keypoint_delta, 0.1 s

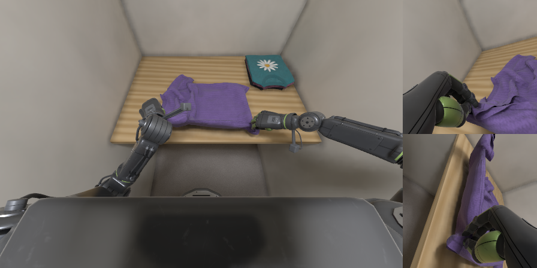R 271 550 353, 1 93 36, -95 -10 29, 0, tips 17 48 121, 23 60 126, 3 54 123, -12 51 122, -27 53 109. L -164 441 352, -1 92 40, 55 34 -76, 0, tips 11 -56 117, 23 -54 124, 2 -61 127, -12 -52 122, -28 -53 109. Base. Head 0 60. Camera 646, 0 87 50, 100 0 0

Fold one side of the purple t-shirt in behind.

R500508488500501498500501498t504533478i497473487m501492496r500500500 L500508489500501497500501497t509478485i497520489m503517491r500501500 E499500
